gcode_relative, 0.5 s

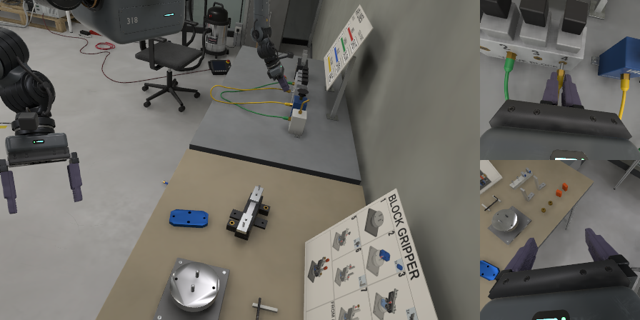R 414 -508 1081, 64 -31 -70, -26 -95 18, 94. L 220 685 884, 53 31 -79, 50 -87 0, 13. Base. Camera 916 -639 1556, -44 65 -62, 76 64 13

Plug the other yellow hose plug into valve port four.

T2 G91 G1 X14.5 Y7.2 Z3.5 A0.2 B-0.7 C0.4 S0.2
